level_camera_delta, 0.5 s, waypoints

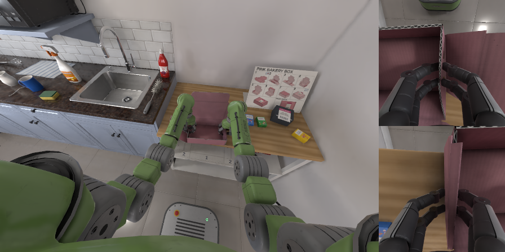R 245 709 486, 1 99 11, -100 0 9, 3, tips 19 2 142, 18 20 144, -18 21 144, -18 2 142. L -1 694 492, 7 100 -1, -99 7 15, 0, tips 18 5 145, 18 -8 142, -18 -9 144, -18 4 142. Base. Camera 1537, 0 80 60, 100 0 0

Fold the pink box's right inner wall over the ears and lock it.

R554500522500507500497t500524482i500464482m500462479r500533473 L545503534500507500500t500484491i500513495m500515493r500484491 B500500500
